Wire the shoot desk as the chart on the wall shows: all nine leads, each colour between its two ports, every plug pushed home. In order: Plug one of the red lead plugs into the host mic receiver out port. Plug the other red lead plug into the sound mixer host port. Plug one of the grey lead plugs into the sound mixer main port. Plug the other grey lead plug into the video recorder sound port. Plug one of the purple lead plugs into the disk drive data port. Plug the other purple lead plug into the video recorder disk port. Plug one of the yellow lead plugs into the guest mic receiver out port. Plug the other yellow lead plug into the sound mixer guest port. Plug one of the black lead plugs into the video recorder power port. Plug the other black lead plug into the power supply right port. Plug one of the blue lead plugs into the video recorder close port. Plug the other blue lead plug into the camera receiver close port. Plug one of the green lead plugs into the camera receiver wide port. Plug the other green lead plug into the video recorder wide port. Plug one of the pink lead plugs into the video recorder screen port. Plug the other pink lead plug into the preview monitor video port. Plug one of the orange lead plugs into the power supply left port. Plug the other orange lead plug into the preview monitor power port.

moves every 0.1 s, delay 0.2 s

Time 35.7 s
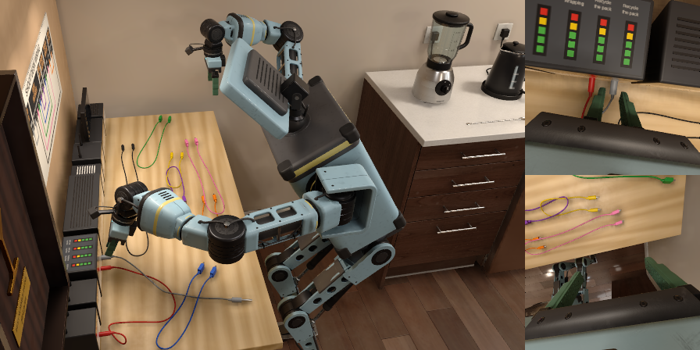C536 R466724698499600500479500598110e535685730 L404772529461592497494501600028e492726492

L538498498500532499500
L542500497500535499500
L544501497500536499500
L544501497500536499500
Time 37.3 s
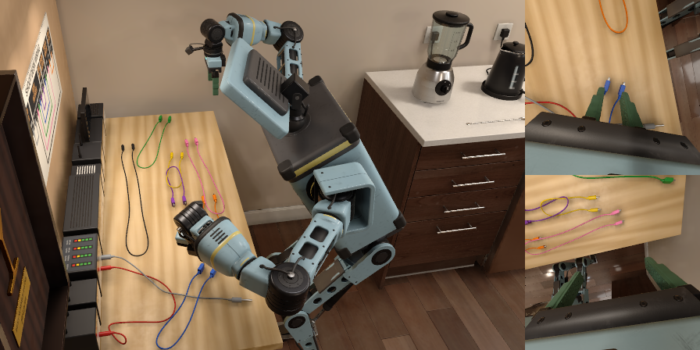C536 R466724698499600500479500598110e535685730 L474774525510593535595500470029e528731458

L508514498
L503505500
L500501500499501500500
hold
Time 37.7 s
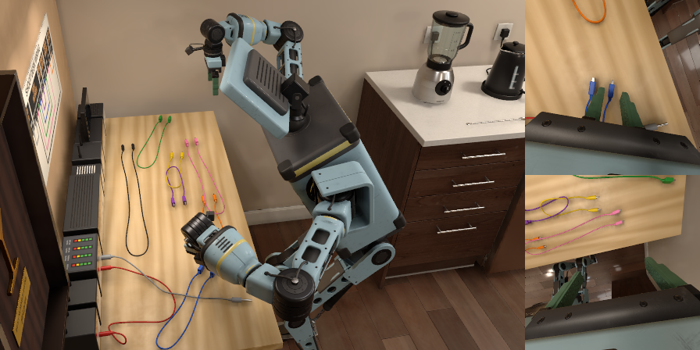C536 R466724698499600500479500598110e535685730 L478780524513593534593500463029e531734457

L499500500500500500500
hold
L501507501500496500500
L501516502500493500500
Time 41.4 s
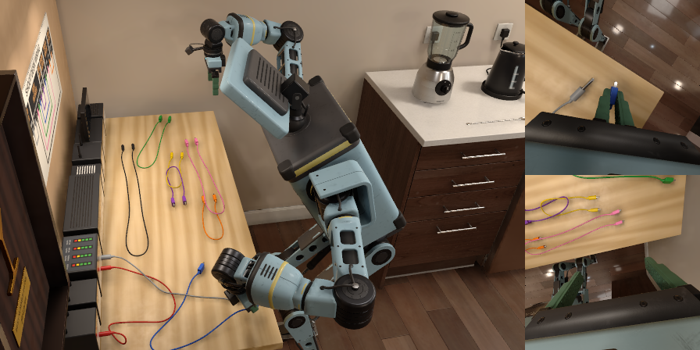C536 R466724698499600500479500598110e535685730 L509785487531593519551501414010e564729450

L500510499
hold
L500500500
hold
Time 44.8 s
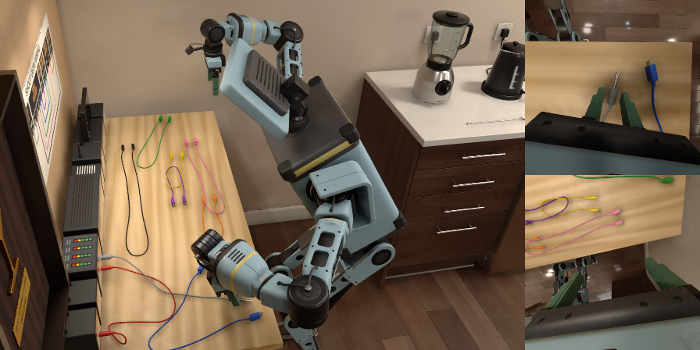C536 R466724698499600500479500598110e535685730 L498791500536593500499500400029e539736454

L500502500500500500471
hold
hold
L501502501
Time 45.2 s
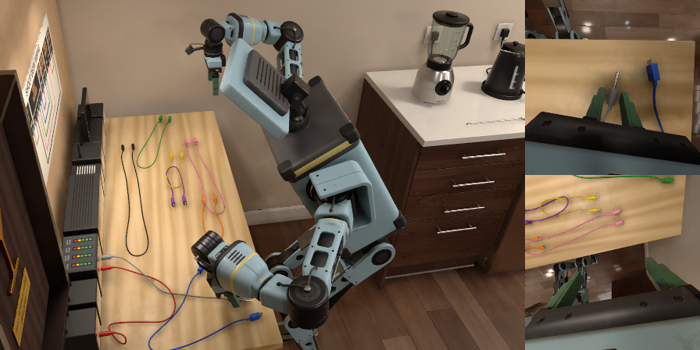C536 R466724698499600500479500598110e535685730 L497791499536593499499499400020e539736455

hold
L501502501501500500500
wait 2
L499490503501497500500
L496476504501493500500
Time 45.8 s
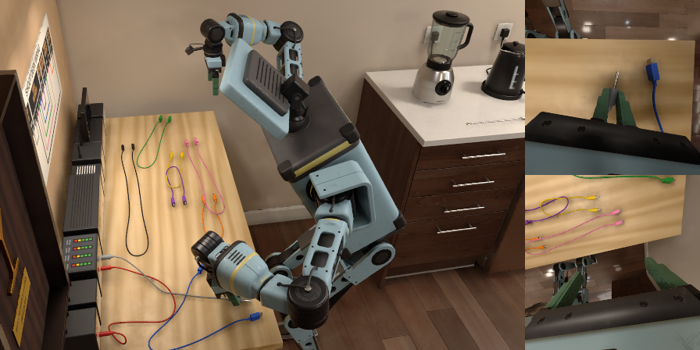C536 R466724698499600500479500598110e535685729 L497791499536593499499500400014e539736454

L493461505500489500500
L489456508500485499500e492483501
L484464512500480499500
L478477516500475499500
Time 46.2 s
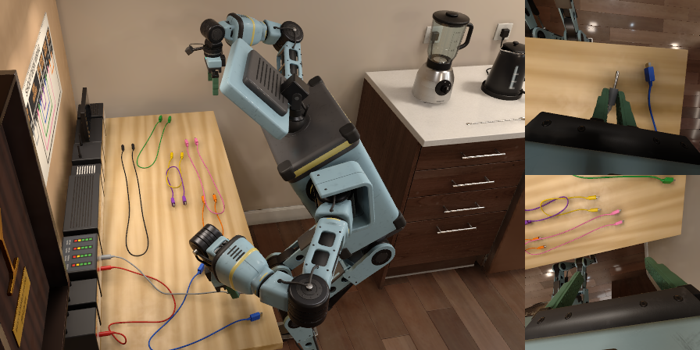C536 R466724698499600500479500598110e535685730 L495779501535593504511500401015e538732455

L473489520500470499500
L470496521500467500500
L468499522500465500500
L467499523500464500500e486499507
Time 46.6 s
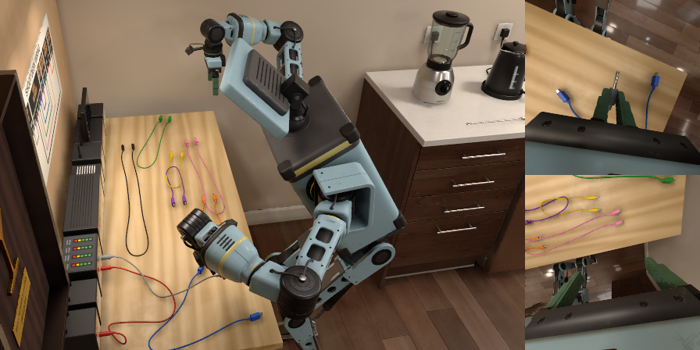C536 R466724698499600500479500598110e535685730 L485771508532593518549500413013e530730457

L466499523500464500500e485498508
L465499522500464500500e486499508
L466500521500464500500e488499507
L466499521501464501500
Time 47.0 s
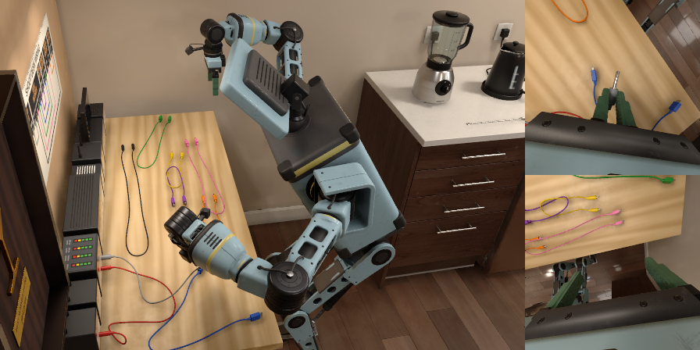C536 R466724698499600500479500598110e535685729 L472770516520593530583500445013e525730460

L465499521501464501500
L465498520500464500500
L465499520500464500500
L465499520500464500500e483494513
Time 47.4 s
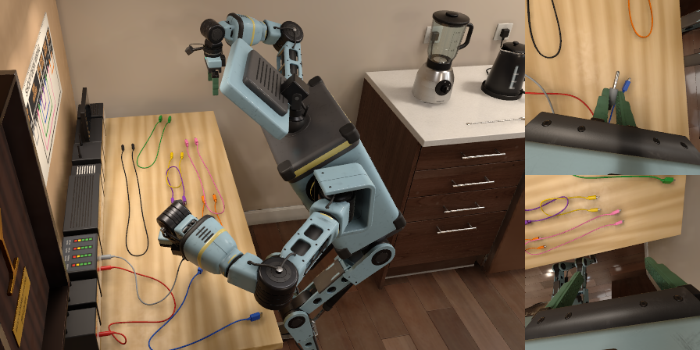C536 R466724698499600500479500598110e535685729 L456770525501593537600500495013e519730463

L466499519500464500500
L466499518500464500500
L466499518500464501500
L466499518500464501500
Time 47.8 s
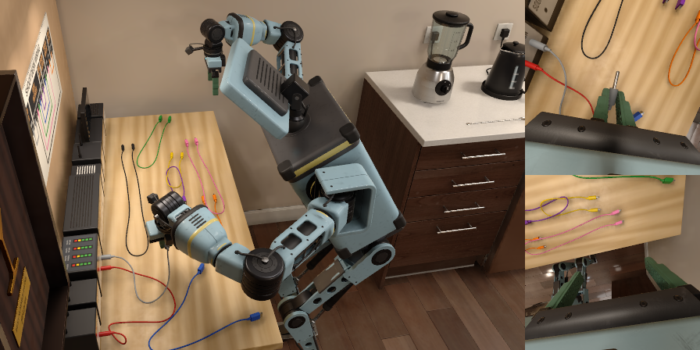C536 R466724698499600500479500598110e535685730 L439769534481593531585500553013e509728471

L467499518500464500500e476491527
L467499517500464500500e475490532
L468499516500465501500e476492534
L469500516500466501500
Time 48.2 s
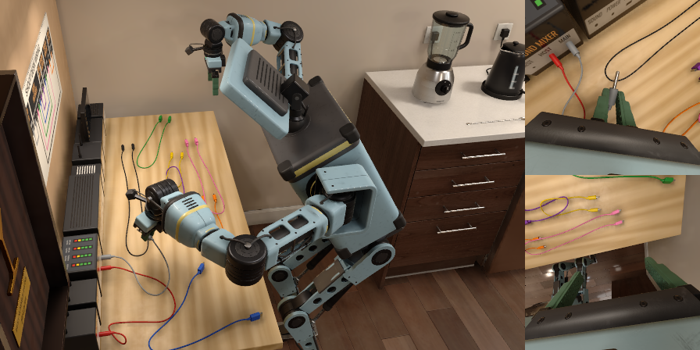C536 R466724698500600500479500598110e535685729 L424769541467593517545500589013e498725483

L473505515500469500500
L476507513500474500500
L481515510500481500500
L486520507500486501500
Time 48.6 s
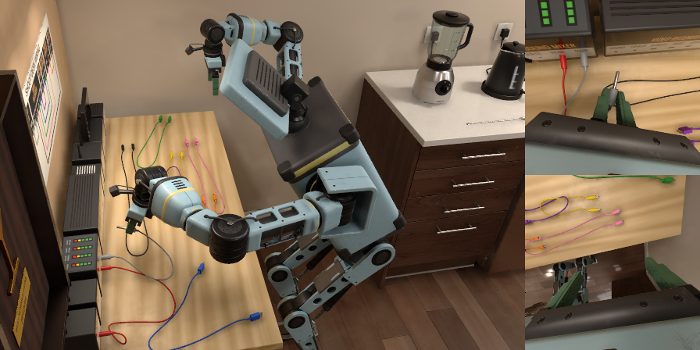C536 R466724698499600500479500598110e535685729 L411770547462593500499500600014e488724498

L489521505500490501500
L492518505500494500500
L496511503
hold
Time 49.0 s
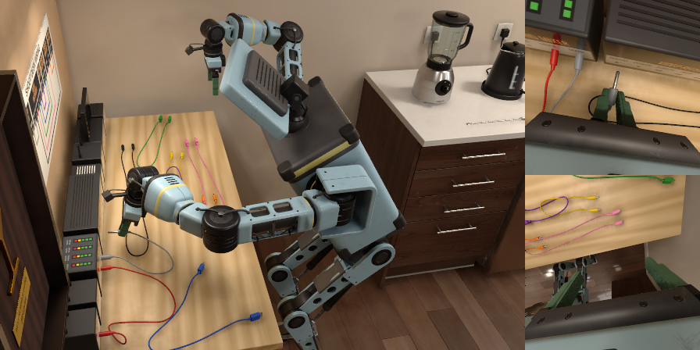C536 R466724698499600500479500598110e535685729 L405777550463592492480500598014e485727505

hold
hold
hold
L499502499
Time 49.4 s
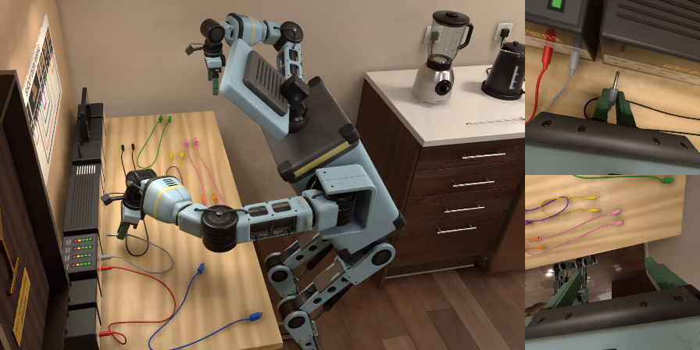C536 R466724698499600500479500598110e535685729 L404780550463593492478500598014e485729507

L497504498500499500500
L497505498
L497504498
L497504497499500500500
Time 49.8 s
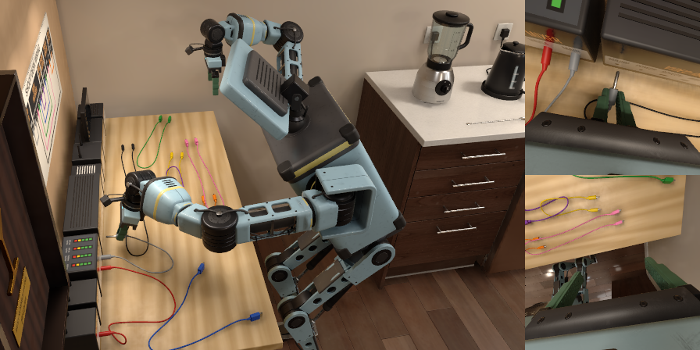C536 R466724698499600500479500598110e535685729 L404781550463593491477500597014e485729507

L496503498e500498503
L496503499e499497504
L495501499
L494501499
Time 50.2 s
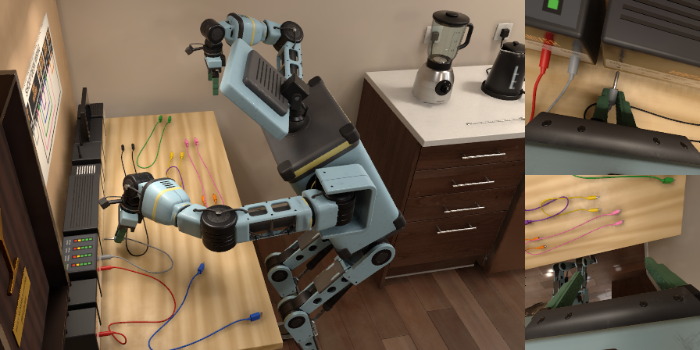C536 R466724698499600500479500598110e535685729 L402782549463592491477501597014e484729508

L494500499
L495500499
L493500498500500501500
L491500498
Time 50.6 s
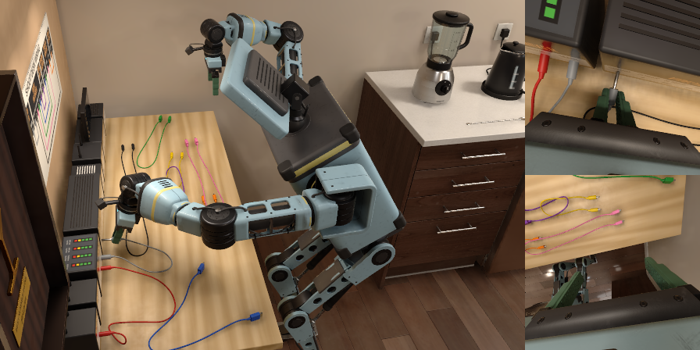C536 R466724698499600500479500598110e535685730 L400783548464593491477501597014e484729511

L489500497
L486500496
L484501496
L498501499500500502500
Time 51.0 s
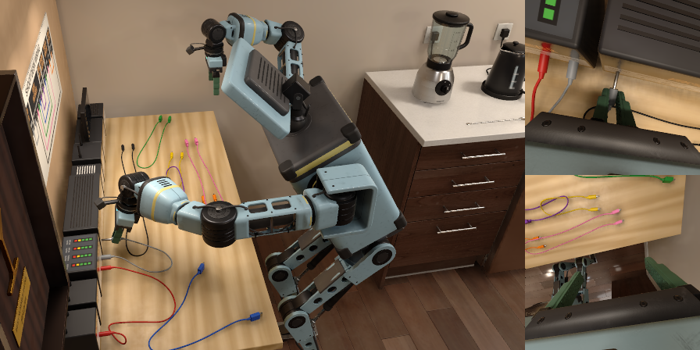C536 R467724698499600500479500598110e535685730 L400783548466594491477501597014e483729512

hold
hold
hold
hold
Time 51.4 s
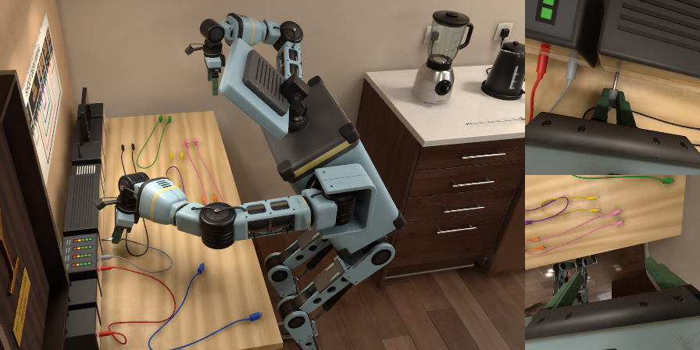C536 R466724698499600500479500598110e535685729 L400783549465593491477501597014e483730511

hold
L501499500500500503500
L504499500500500502500
L505499500501500494500
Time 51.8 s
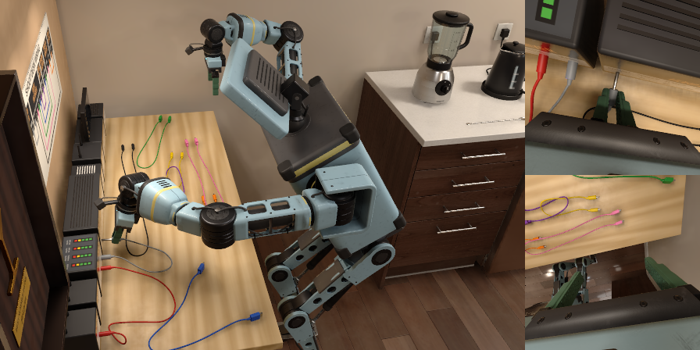C536 R466724698499600500479500598110e535685730 L400783549465593491477501597014e483730511

L504499500502500488500
L502500501502500491500
hold
hold
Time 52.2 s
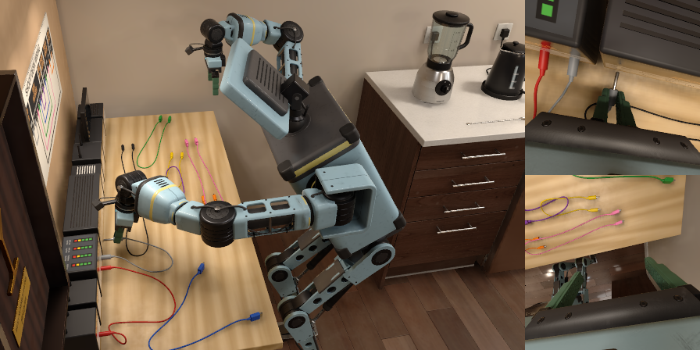C536 R466724698499600500479500598110e535685730 L402782549473596493477500597014e483729513

hold
hold
hold
L501500499
hold
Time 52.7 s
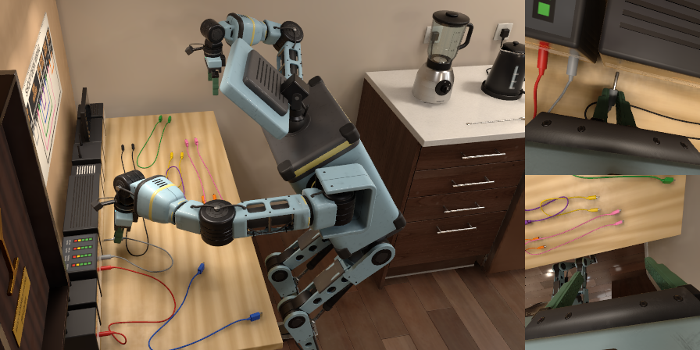C536 R466724698499600500479500598110e535685730 L402783549474596493477500597014e483729514

hold
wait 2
L499500500
L498500500
L497501500
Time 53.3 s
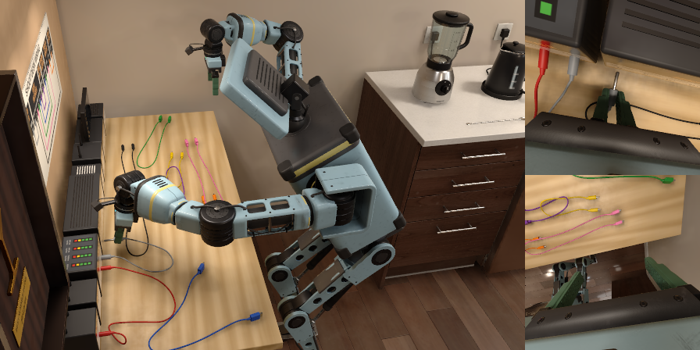C536 R466724698499600500479500598110e535685730 L402783548474596493477500597014e483729513

L495501500
L494501499
L495501499
L495500499
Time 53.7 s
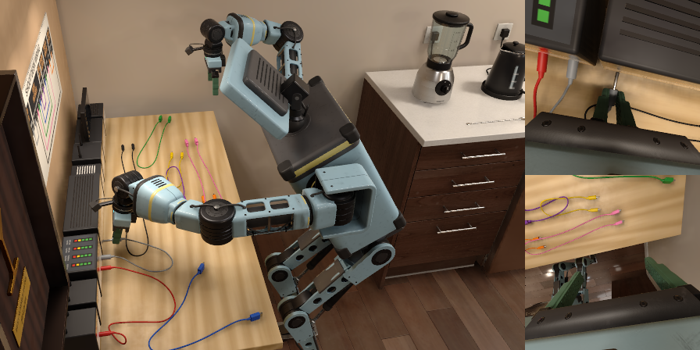C536 R466724698499600500479500598110e535685730 L400783548474596494477500597014e483730515

L494500498
L494500498
L495500498
L494500498
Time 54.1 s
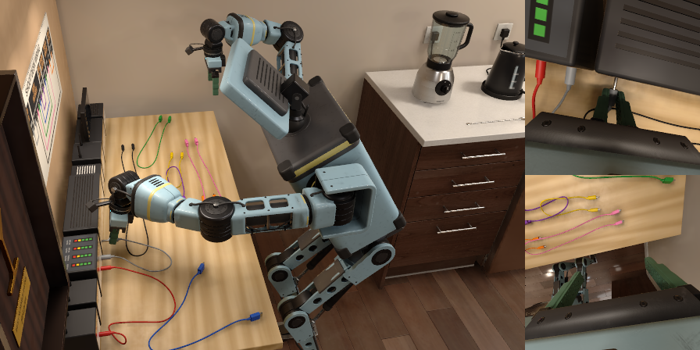C536 R466724698499600500479500598110e535685730 L398783548474596494477500597014e482730517

L493500498
L493500498
L494500498
L493500497
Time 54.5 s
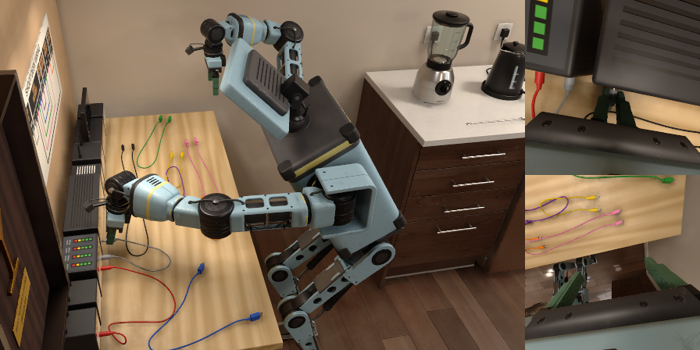C536 R466724698499600500479500598110e535685729 L396783547474596494477500597014e481730522

L491501497
L490501497
L491501497
L491501497
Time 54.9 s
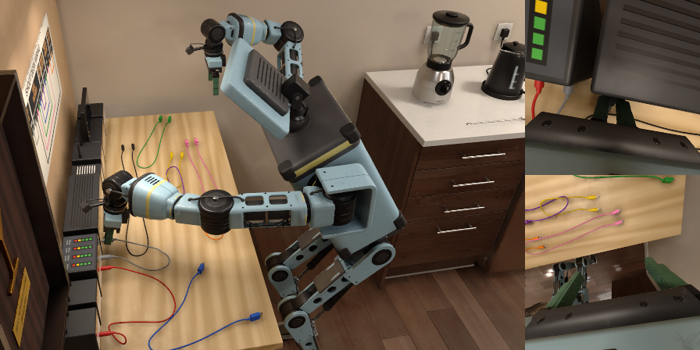C536 R466724698499600500479500598110e535685730 L394783547475597494477500597014e481730524

L490500497
L489501497
L487501496
L498502499500500501500
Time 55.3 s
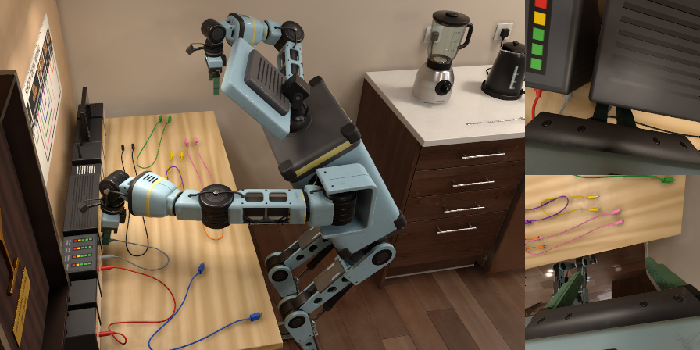C536 R467724698499600500479500598110e535685730 L393783547476597494477500597014e480729530

L498501499
L498501499500500502500
L497501499
hold
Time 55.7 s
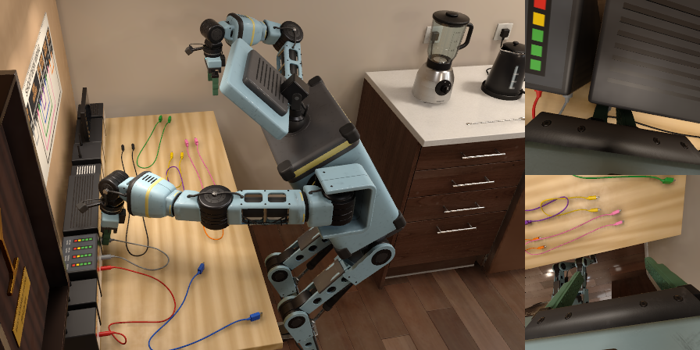C536 R466724698499600500479500598110e535685730 L393783547476597494477500597014e480729529

hold
L499500499500500502514
L501500499500500502510
hold
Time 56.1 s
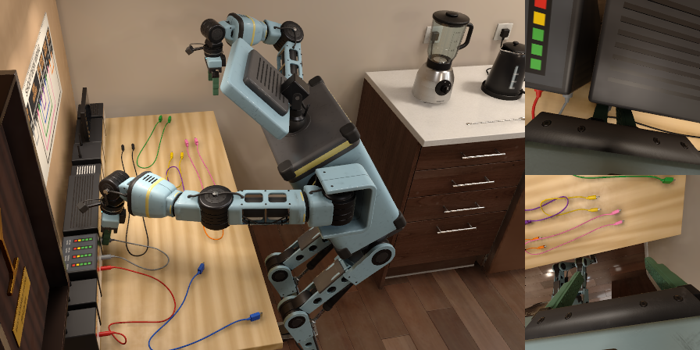C536 R466724698499600500479500598110e535685730 L393783547475597494477500597020e481729528

L501500501500500502500
L503500501499500506500
L506501501499501509500
L506501500499501507500
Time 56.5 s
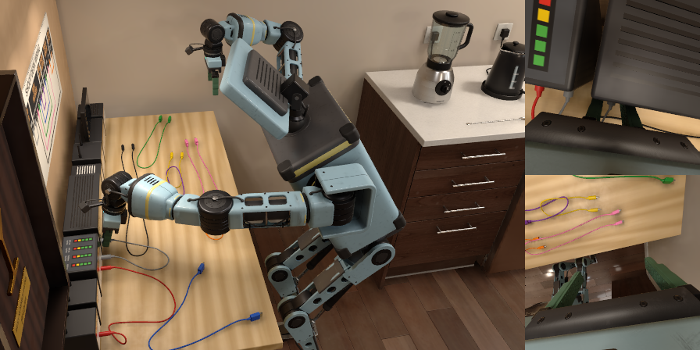C536 R466724698499600500479500598110e535685729 L394783547472596493477500597025e481730524

hold
hold
hold
hold
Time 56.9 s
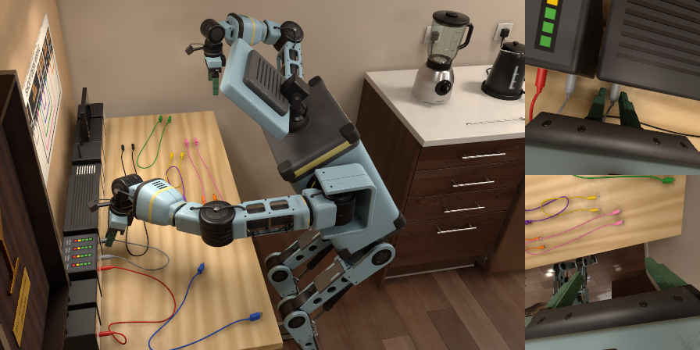C536 R466724698499600500479500598110e535685730 L395783547464593492478500598024e483731515

L500500500500500500476
hold
hold
hold
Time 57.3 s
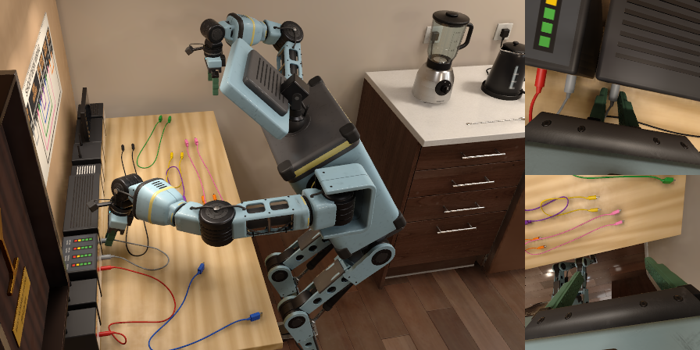C536 R466724698499600500479500598110e535685730 L395783547464593492478500598014e483731515

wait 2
L499500499
L497500499
L495500498
L493500498
L491500497
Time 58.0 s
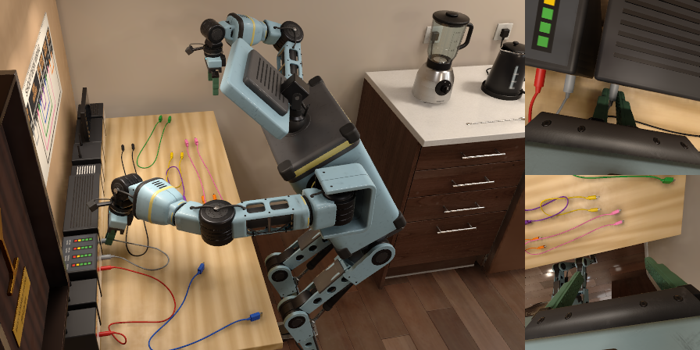C536 R466724698499600500479500598110e535685730 L395783547465593492478500598014e482731515

L488500497
L487500496
L498502500500500500500
L498501499500500502500
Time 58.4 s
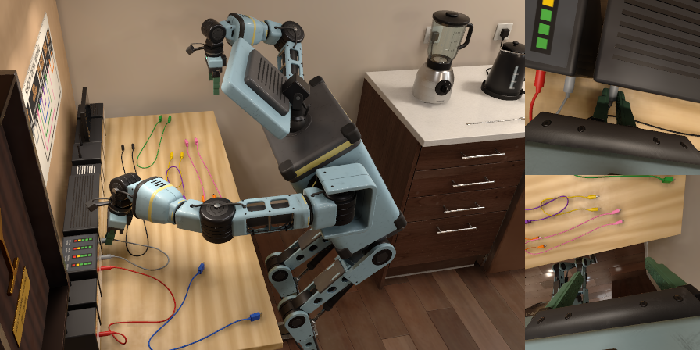C536 R467724698499600500479500598110e535685730 L395783547467594492478500598014e482731518

hold
hold
hold
hold
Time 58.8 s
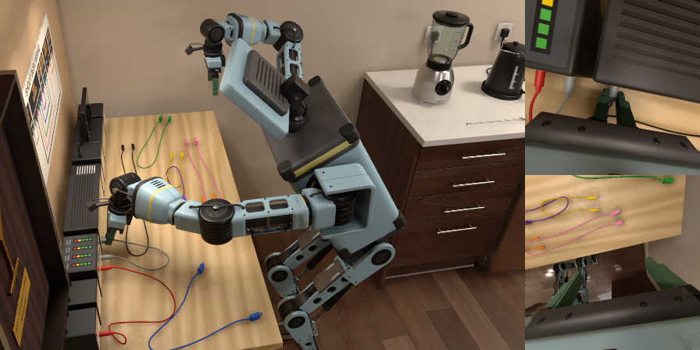C536 R466724698499600500479500598110e535685730 L395783547466594492478500598014e482731517

L499500499500500502500
L501500499
hold
hold
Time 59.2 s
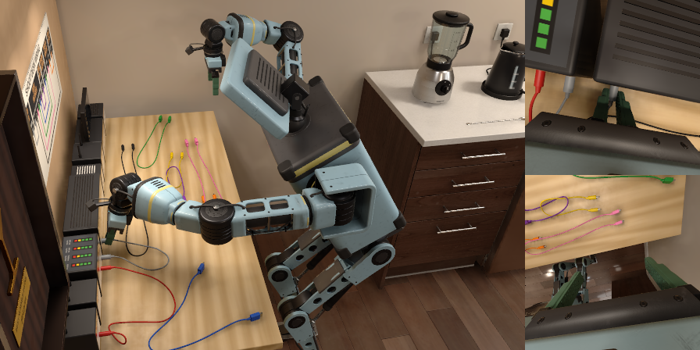C536 R466724698499600500479500598110e535685730 L395783547466594492478500598014e482731516

hold
L501500500500500500515
L501500500500500500512
hold
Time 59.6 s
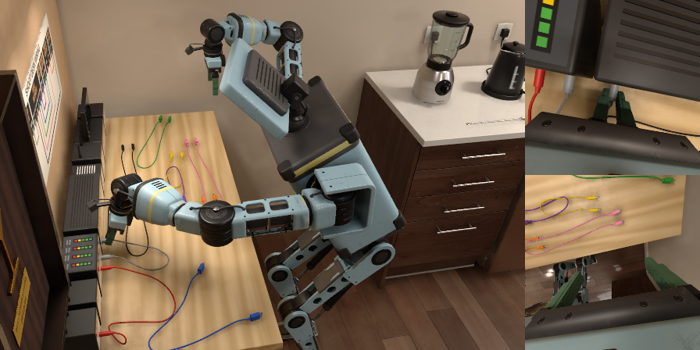C536 R466724698499600500479500598110e535685730 L395783547465593492478500598014e483731515

hold
L500500500
hold
L502493499
L504481498
